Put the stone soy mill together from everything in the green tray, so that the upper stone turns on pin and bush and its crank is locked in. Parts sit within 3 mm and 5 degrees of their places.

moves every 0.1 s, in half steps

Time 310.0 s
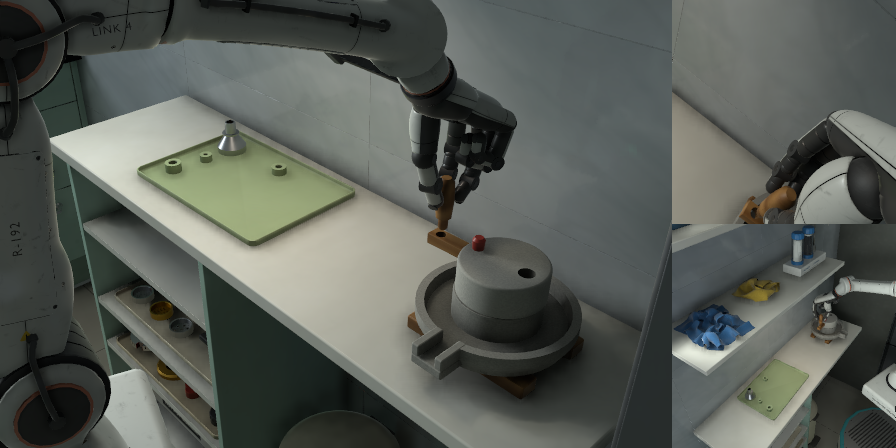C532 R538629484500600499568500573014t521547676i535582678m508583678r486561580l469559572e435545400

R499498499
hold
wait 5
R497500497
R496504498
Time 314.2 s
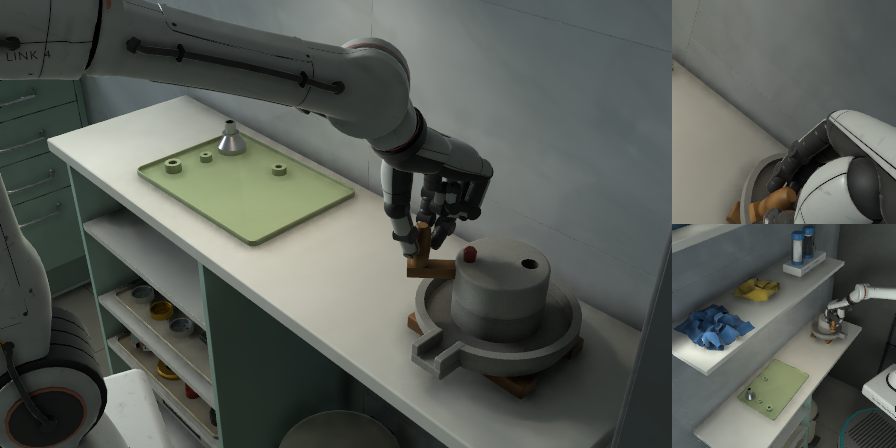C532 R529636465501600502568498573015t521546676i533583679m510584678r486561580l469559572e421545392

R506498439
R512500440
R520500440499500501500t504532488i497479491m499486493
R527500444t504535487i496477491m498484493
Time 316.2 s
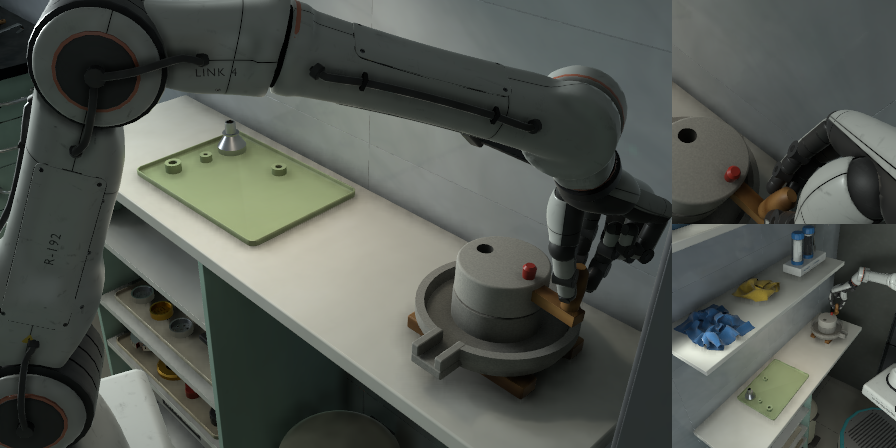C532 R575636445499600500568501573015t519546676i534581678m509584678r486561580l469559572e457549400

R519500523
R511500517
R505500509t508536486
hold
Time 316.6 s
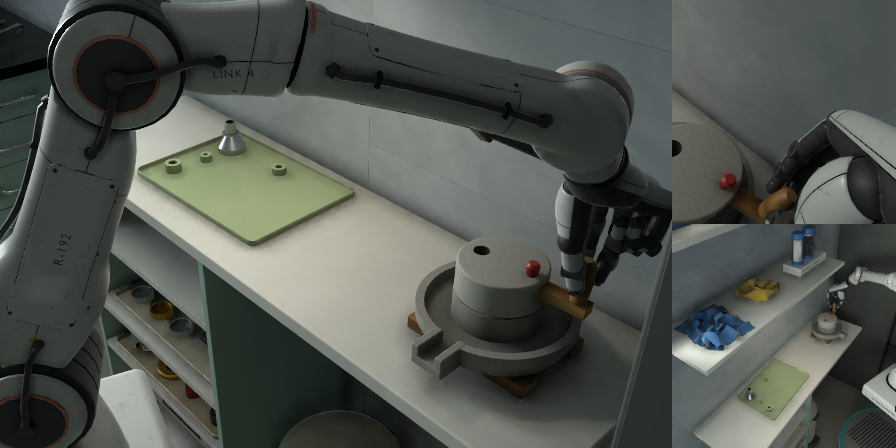C532 R578636448500600500568500573015t520546676i534581678m509584678r486561580l469559572e460551401

hold
hold
R493500496
R490500493
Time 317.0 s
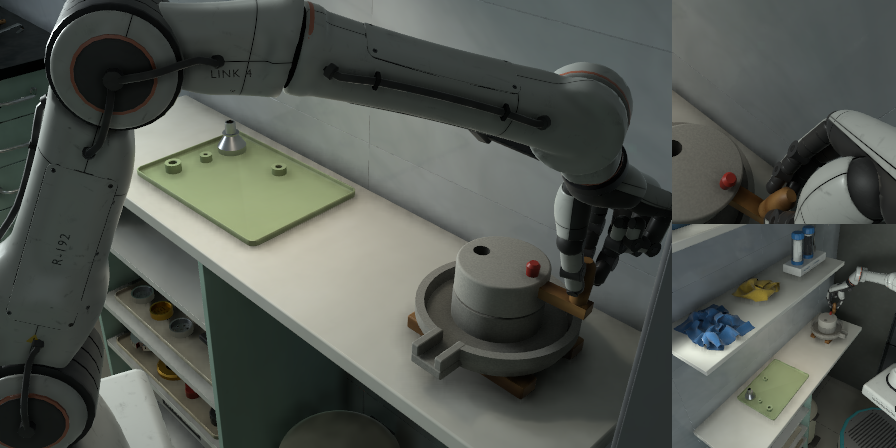C532 R577636447500600501568499573015t520546676i534581678m509583678r486561580l469559572e459550401

R488498490
R488498490
R488500490
R488500490t506528491i496484494m499488495
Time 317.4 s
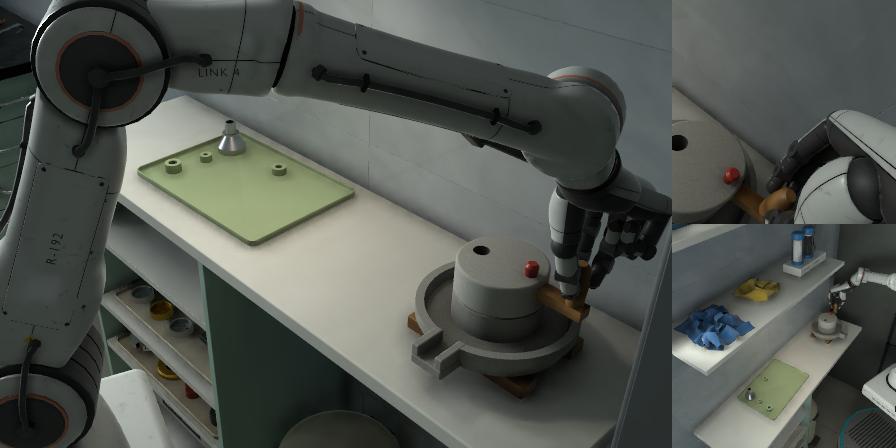C532 R575636445501600501568499573015t520546676i534582678m509584678r486561580l469559572e457550400

Rt502510497i499494498m500496498
R496498496t500499500i500501500m500501500
Rt500499500i500501500m500501500
Rt500498500i500501500m500502500
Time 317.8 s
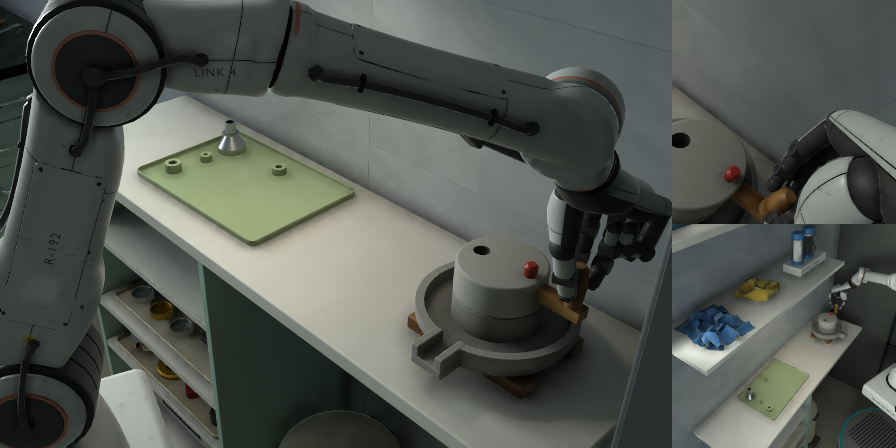C532 R575636445500600501568499573020t520543677i534584679m509585678r486561580l469559572e457549400

Rt500498500i500502500m500502500
Rt500495500i500507500m500506500r500499502l500499502
Rt501493500i500512499m500509500r500496504
R497498500t501496500i499509499m500507500r500497508l501497507
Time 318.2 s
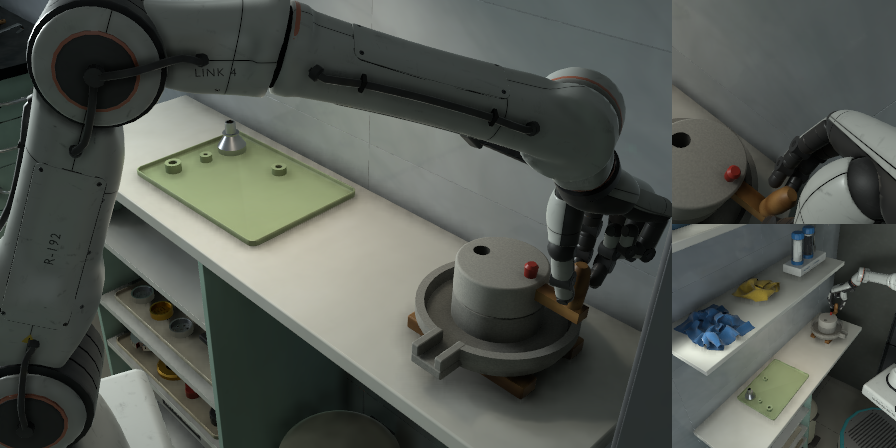C532 R575636445500600501568499573034t521537677i534593678m509593678r486558583l469558574e457549400

Rt501500500i500504500m500503500r500499506l501498505
Rr500500504l501497505
Ri500499500r500500503l501498504
Rr500500503
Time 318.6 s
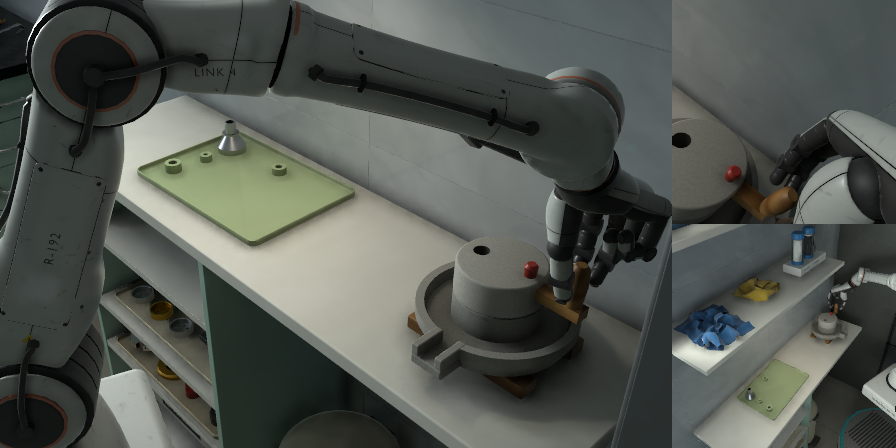C532 R575636445500600501568499573034t521538677i534594678m509594678r486557589l470554581e457549400

Rr500500503l501500503
R499496499r500500503
R499488499r500500503l500501502
R499476499
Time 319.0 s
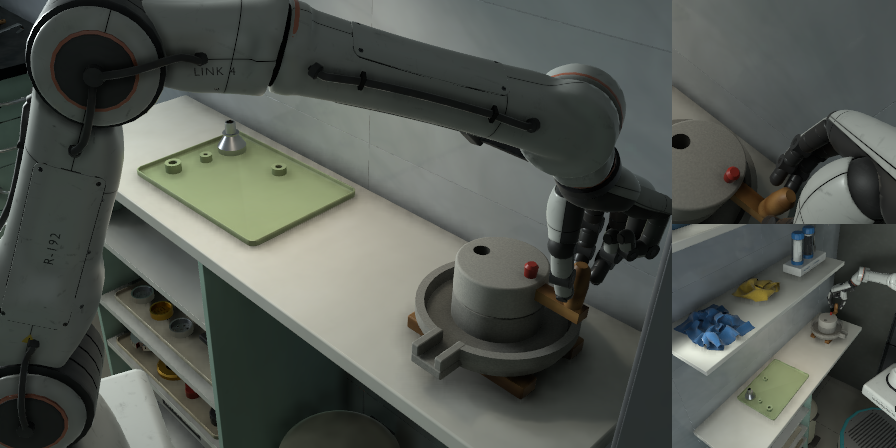C532 R575635445500600501568499573034t521538677i534594678m509594678r486557593l470555584e456549400

R497460497l500501501
R497452497
R497458500
R497472500
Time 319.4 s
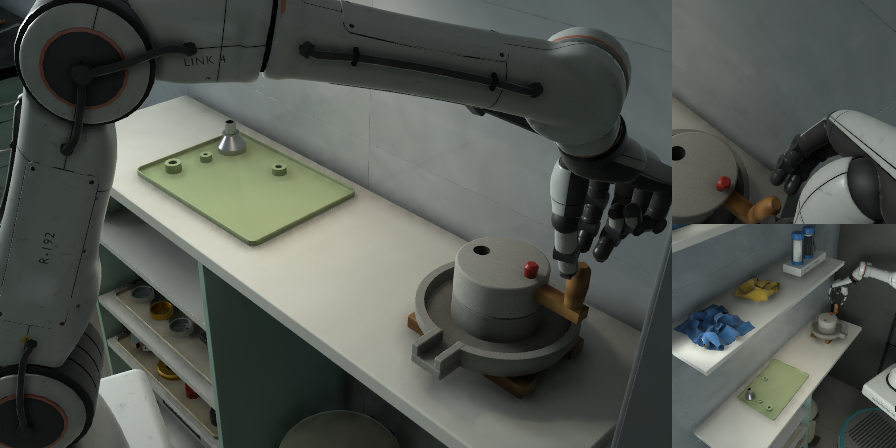C532 R575626445500600501568499573034t521538677i534594678m509594678r486557594l470555584e455549400

R497486500
R499494499
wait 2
Rt500499501i500503501m500499499
Rt500488503i499516504m499488492
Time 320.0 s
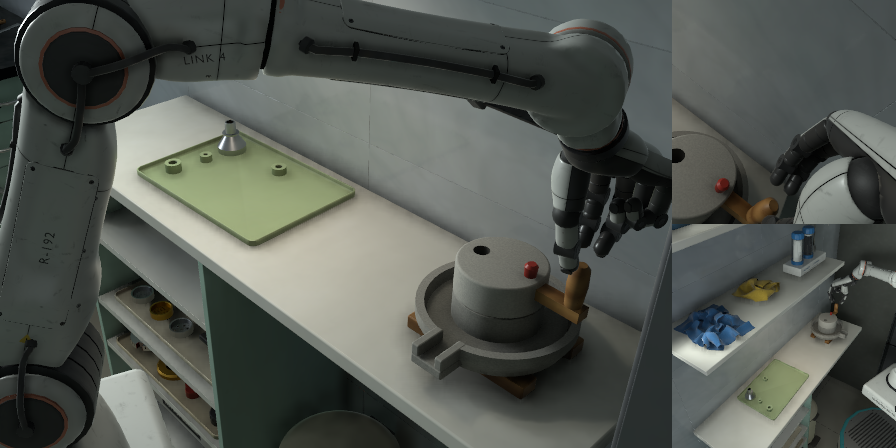C532 R575625445500600501568499573035t521538677i534595678m509594678r486557594l470555584e455549400

Rt500469503i496534503m498473468
Rt500457500i491542499m499471446
Rt501462496i493535495m500481446
Rt500475495i495521495m501497466
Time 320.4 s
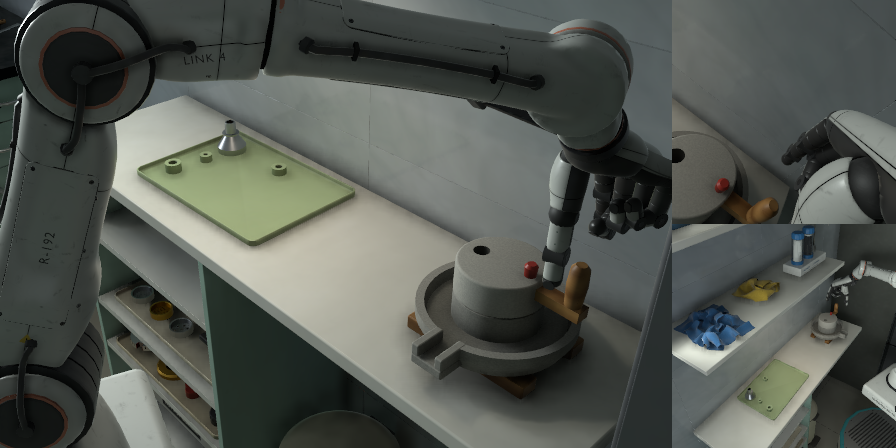C532 R575625445500600501568499573083t521496678i526640679m508562624r486557594l470555584e455549400

Rt500488497i495509497m501500484
Rm501500492
hold
hold
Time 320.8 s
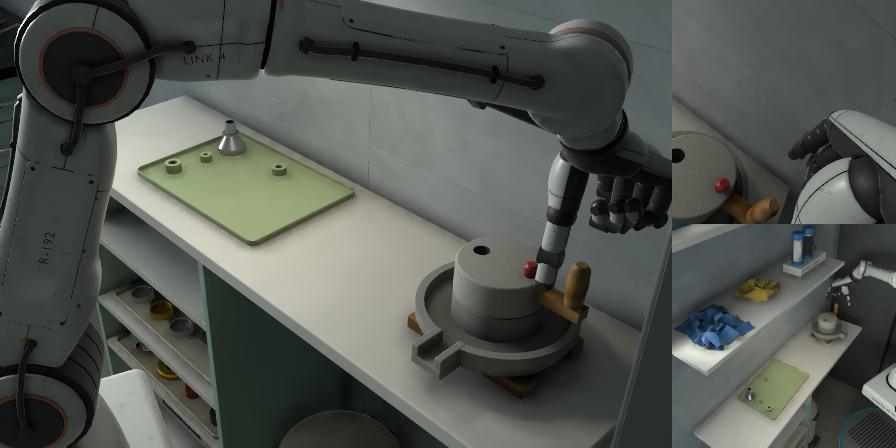C532 R575625445500600501568499573099t521484675i521647677m509562606r486557594l470555584e455549400

hold
hold
R493500507t500506502i500498501
R482500516t500512502i500493502
R471502530500502500500t500516501i500488501
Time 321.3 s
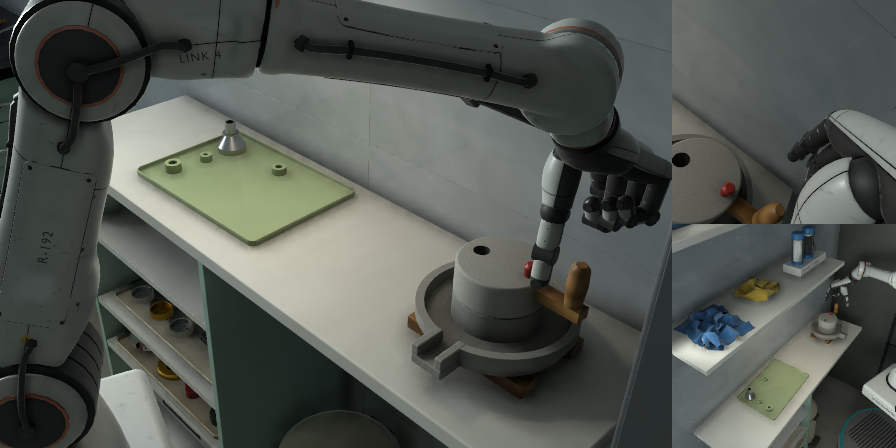C532 R572625447500600501568499573087t521493677i521642678m509562606r486557594l470555584e454548400

R459504541500504503500i500489501
R446506556501506507500t500508499i500490499
R435508569504510510500t500510500i500489500
R430510574504514513500t500513500i500489500
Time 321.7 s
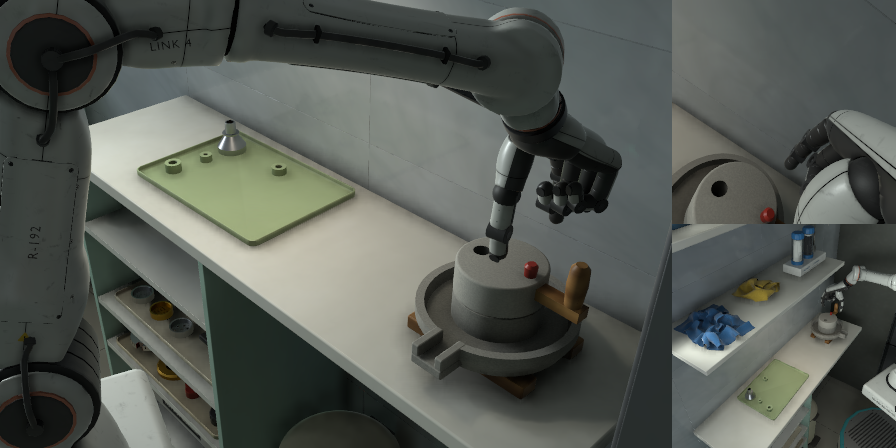C532 R560628461494600503573502568066t521507677i521627678m509562606r486557594l470555584e447547401

R428510578504518513500t500513500i500488500
R428510578504522513500t500510500i500489500
R427510580505522511500t500509496i500489494
R427512580504522510500t500509490i500488486
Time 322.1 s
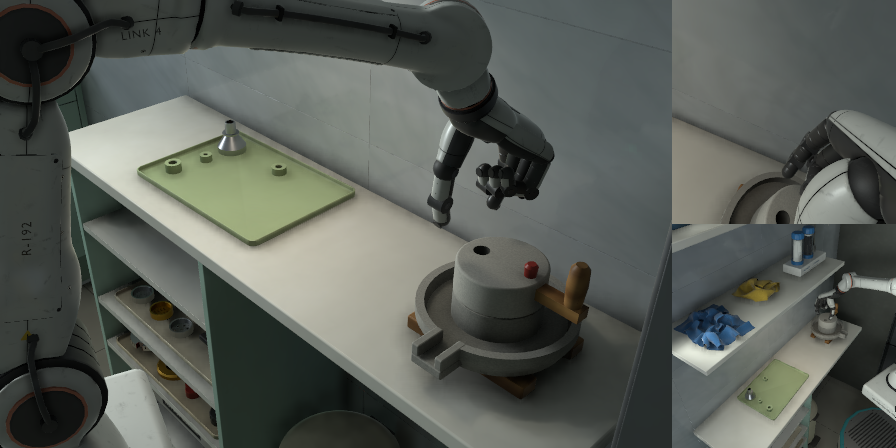C532 R544630479486599507583508556043t521521675i521611675m509562606r486557594l470555584e441546402

R427512577504524507500t501510483i502488479
R425512578505526506500i502490485
R427512577505524506500t501503491i502491493
R430512574506522503500t501507494i500497499
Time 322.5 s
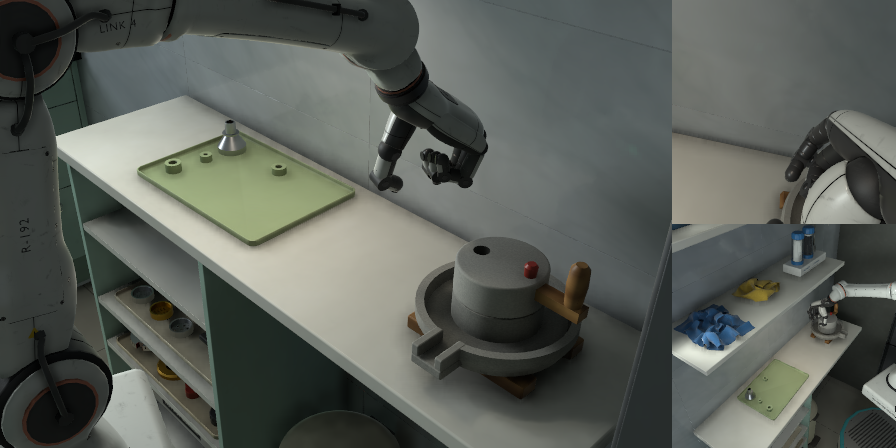C532 R528633496484598513591510540028t523530658i524597657m509562606r486557594l470555584e436545402

R431510573506524500500t501505496i501496500
R431510573509524497500t501503497
R434510570510522499500t500501499i500498500
R431512570511520498500
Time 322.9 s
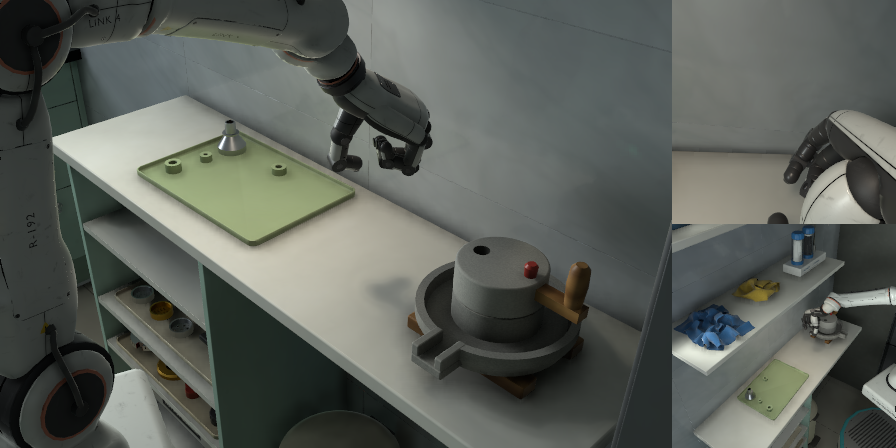C532 R515635511487597520596507526022t524535655i524595657m509562606r486557594l470555584e434545404

R430514571513520496500t500501500i500499500
R427514574513520496500t501504499i501496499m500500498r500500499l500500499
R428514575514520495500t501503500i500500499m499500500r500500501l501500500
R427514577517520495500i500501500
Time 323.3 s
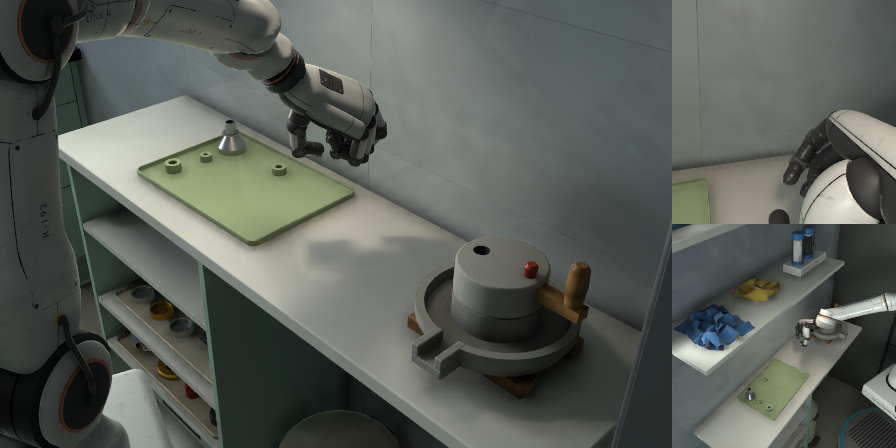C532 R500639528495595530599501511018t524538654i525592656m509562604r486557593l470555584e434546409

R424516577519518494500t500501500m500500501r500500501l500500501
R427516577520516495500t500501500
R427516577521514496500
R428516575523514495500
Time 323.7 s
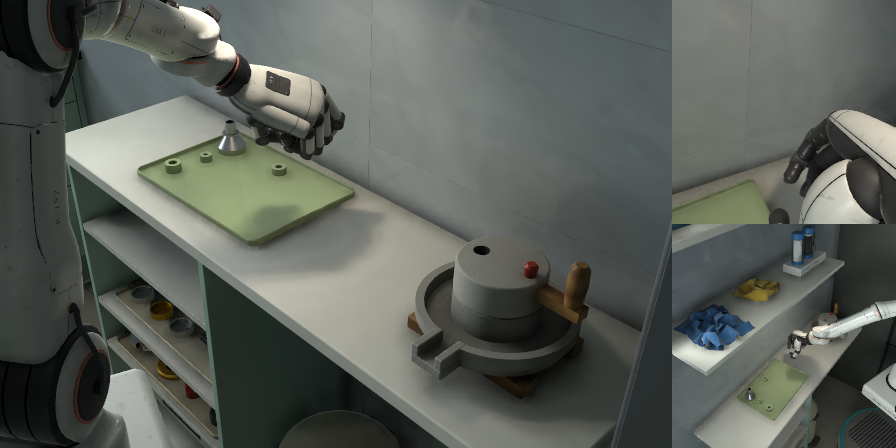C532 R482642548506590544600496496018t524539654i524595657m509562605r486557594l469555585e432548420

R427518577523512495500
R428520578524510497500
R430520577526510498500
R428520578527510499500
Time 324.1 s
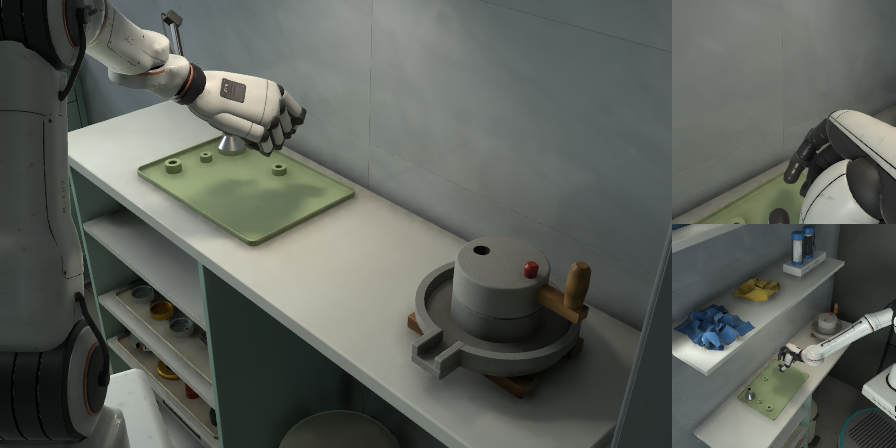C532 R469646564512582557599494487018t524539654i524595657m509562605r486557594l469555585e428554435

R431520578527508499500
R432522580525506501500
R435524580524504502500
R439524579521502502500
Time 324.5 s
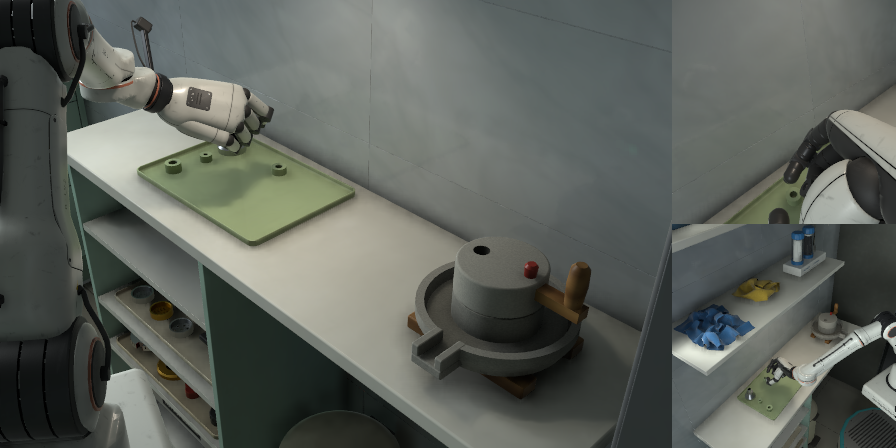C532 R452651585516569571598498480018t524539655i524595657m509562605r486557594l469555585e422563450

R445524573517500501500
R458524564511500500500
R476524553
R492518535
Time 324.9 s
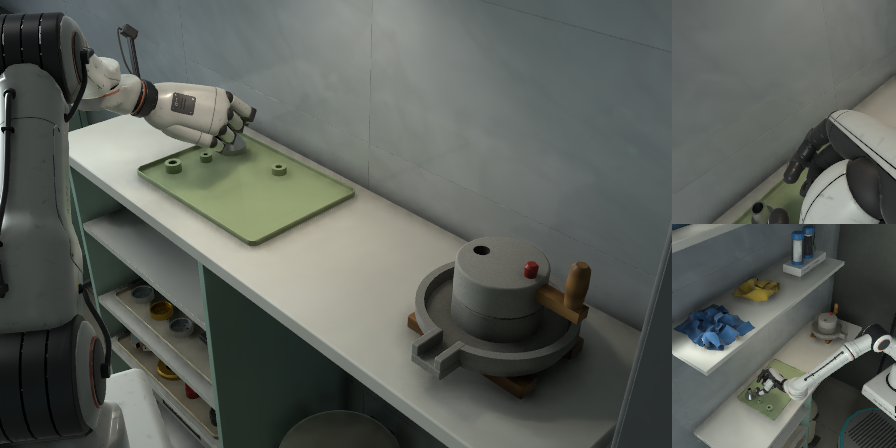C532 R444657599517564575598499479018t524539655i524595657m509562605r486557594l469555585e417575461

R502514520
hold
hold
hold
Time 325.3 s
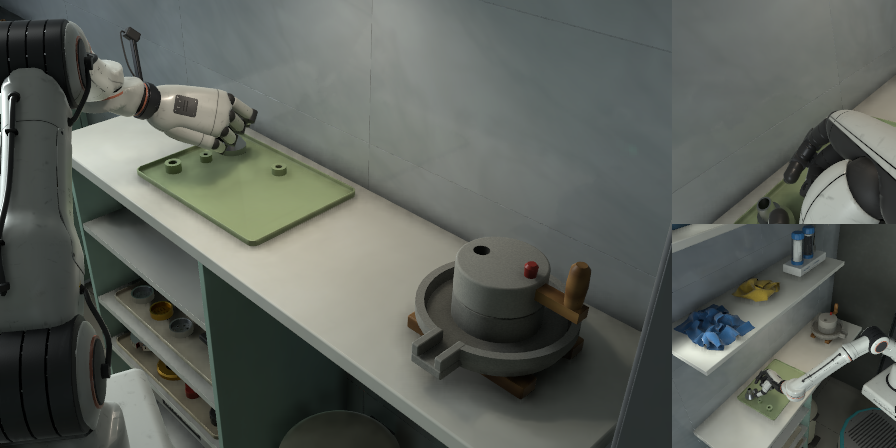C532 R445658601516564575598499480018t524539654i524595657m509562605r486557594l469555585e417577464

R501498499
hold
R503504503
R504510507
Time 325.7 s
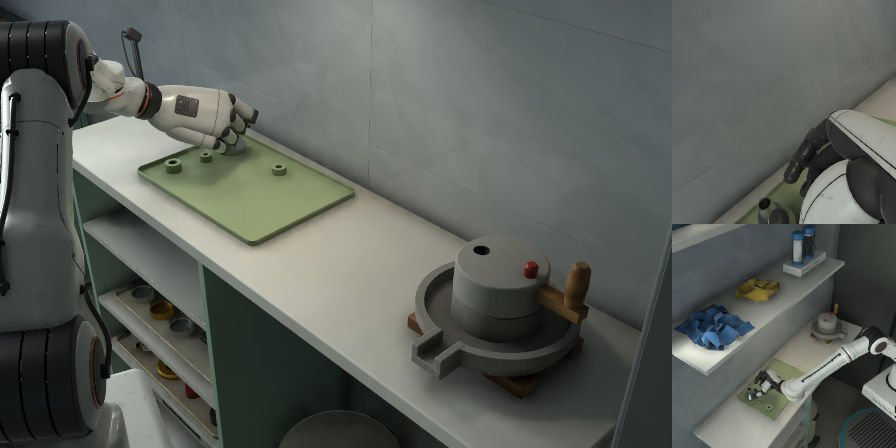C532 R445659601516564575598499480018t524539655i524595657m509562605r486557594l469555585e417578464

R505518514
R506522521501500501500
R508526526
R508524526
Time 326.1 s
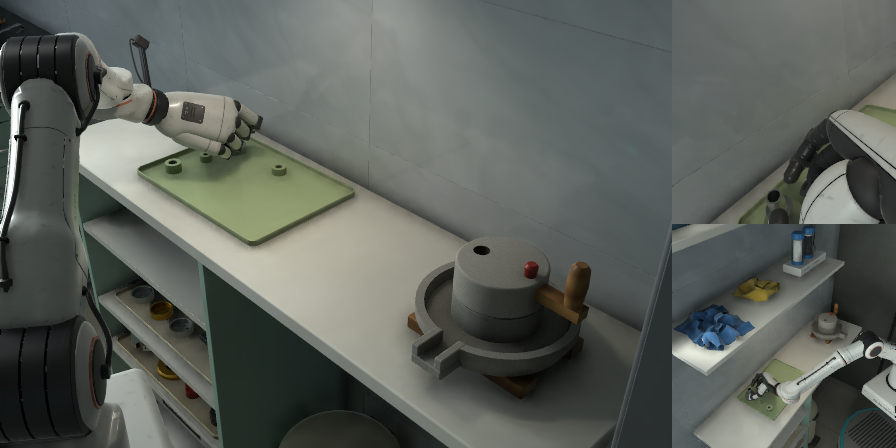C532 R446664606516564575598500480018t524539655i524595657m509562605r486557594l469555585e417583468

R505518520
R502510511
R501502504
R501498499
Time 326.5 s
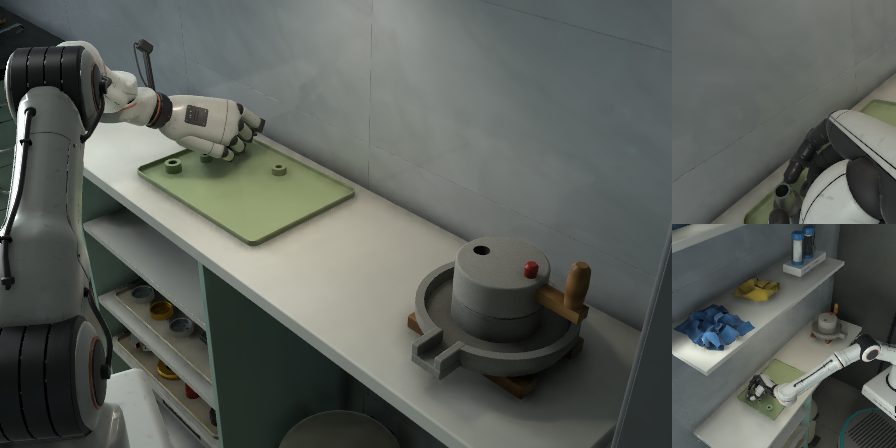C532 R447667610516564575598500480018t524539655i524595657m509562605r486557594l469555585e417588471

hold
hold
Rt500502500i500497500
Rt500505500i500495500
Ri500495500
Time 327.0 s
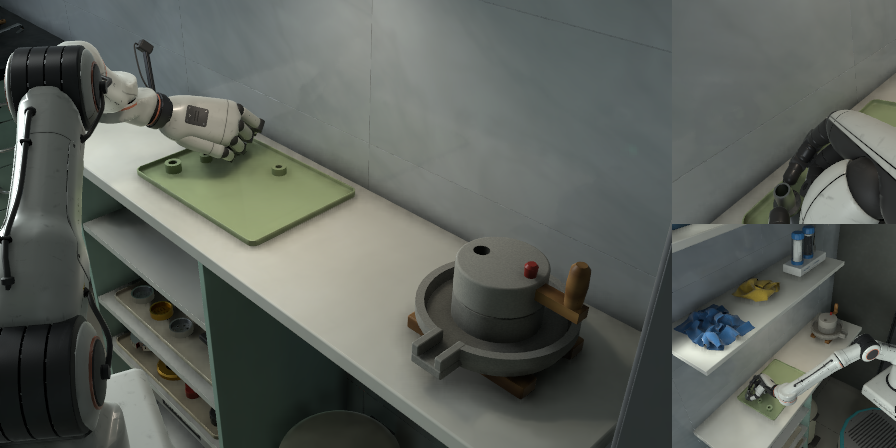C532 R447667609516564575598500480015t524541655i524592657m509562605r486557594l469555585e417588471

Ri500495500
Rt500502500i501495500
Rt500500499i500497498m500500499r500500499l501500499
Rt500503498i501495497m500500496r500500496l501500496
Rt501506497i501493496m500500495
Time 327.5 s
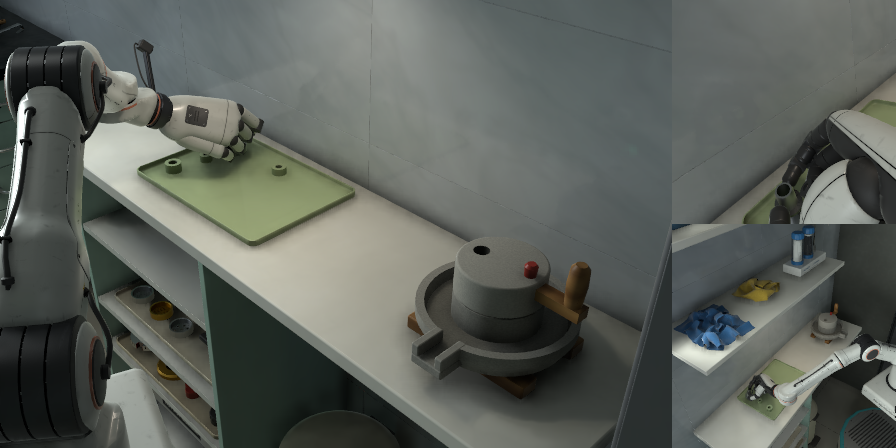C532 R447667609516564575598500480012t524542655i525589656m509562603r486557592l470555582e417588471

R500496497m500500495r500500496l501501496
R500488497t501509497i501492497m500500495r500500496l501501496
R500476497m500500496r500500496
R503464492496498498500i502491497m500500496r500500496l500501497
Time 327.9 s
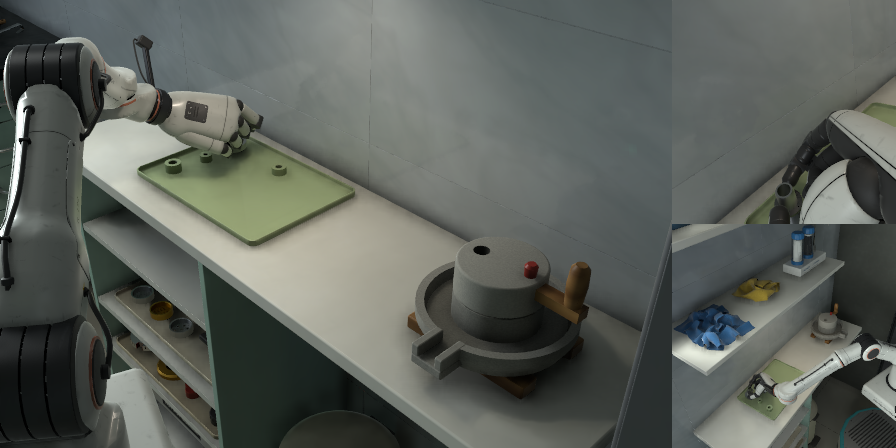C532 R447664609516564575598500480011t524542655i525589657m509562597r486557587l470556578e418587470

R506456486492496497500t501510496m500500496r499501496l500501497
R509460478486492494500m500500496r499501496l500501497
R511470473479490489500m500500496r500501496l500501497
R512478469474488486500i501490496m500501497r500501497l500501497
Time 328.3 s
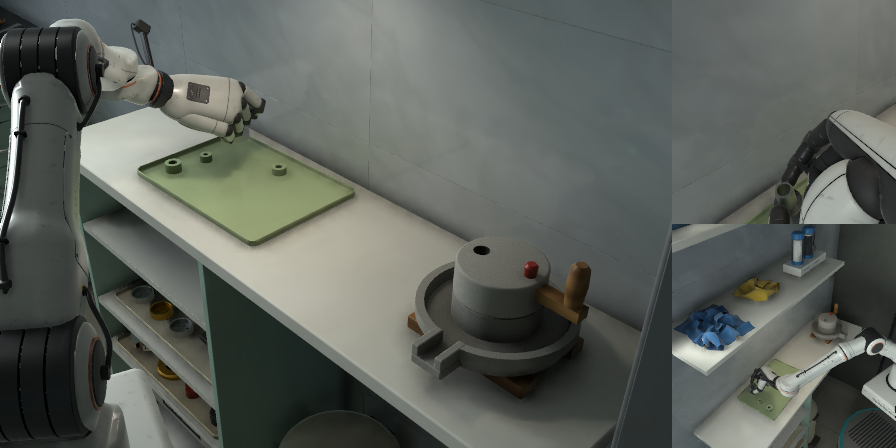C532 R449657604515573567599492487011t525542655i525589657m509562591r486558582l470558574e419580466

R511482468471486486500
R512484466471486486500i501491496m500502498r499502498l500501499
R514488468469486485500t500504500i501496499
R512492469469488485500t499495504i499503504m500499515r500498513l501497512
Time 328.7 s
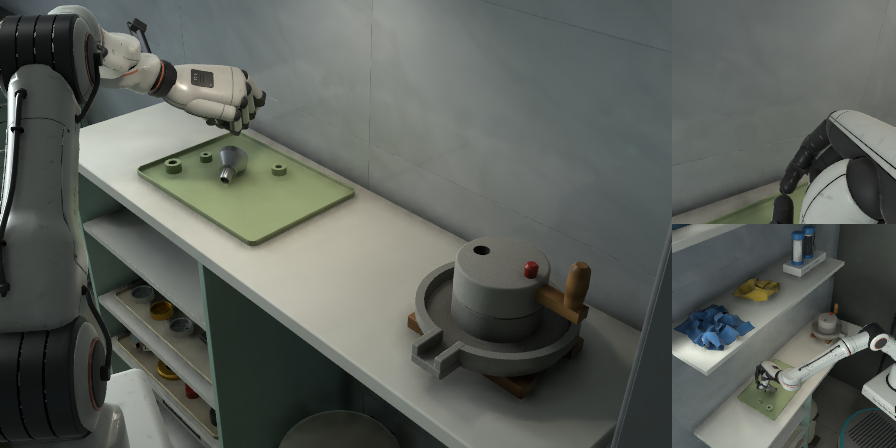C532 R452655596518584551598479501000t525553651i527577653m509564589r486560580l469559573e420575462

R508494479480492491500t499499504i499500504m500498516
Rt499502503i499499503
Rt500506500i501495500
R500498497500500500500t500506500i501495500
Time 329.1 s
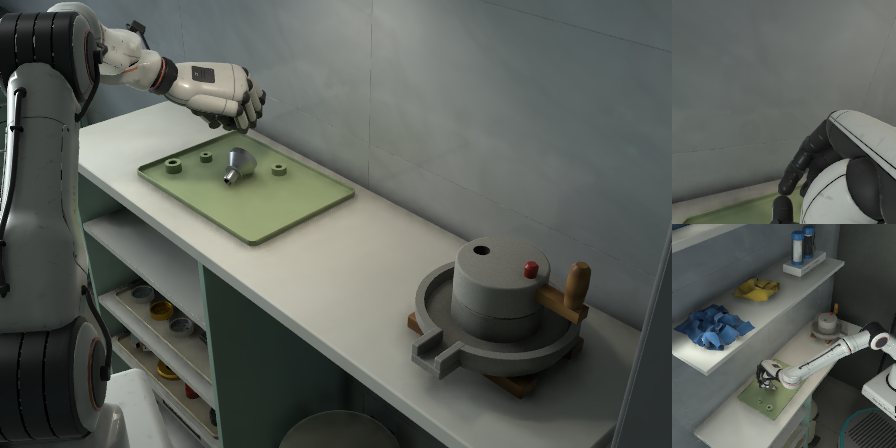C532 R453655595519587546597477505000t525554655i526577657m509561605r486557593l470556584e421574462

Rt500505500
Rt500504500
Rt500501499i500497499
Rt500502498i500496498m500500497r500501497l500500498
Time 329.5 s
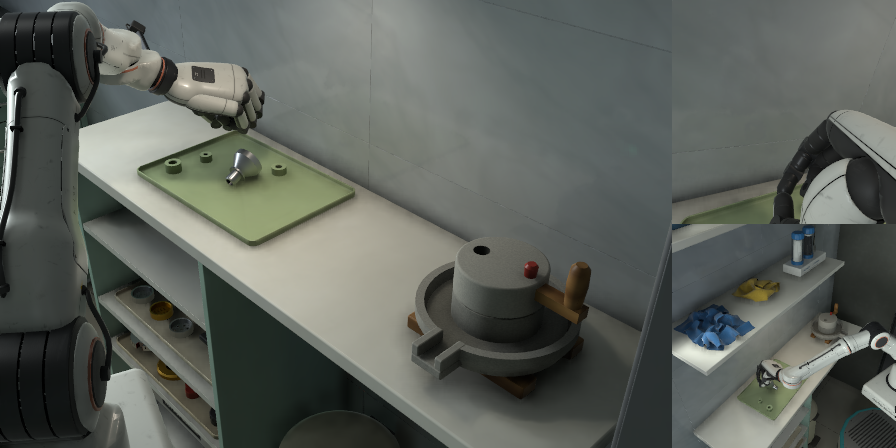C532 R453655594518587546597477505000t524557655i527575657m509561605r486557593l470556584e421574462

Rm500500496r500500496l500500496
Rm500500495r500500496
Rm500500496r500501496l501501497
Rm500500496l501501497
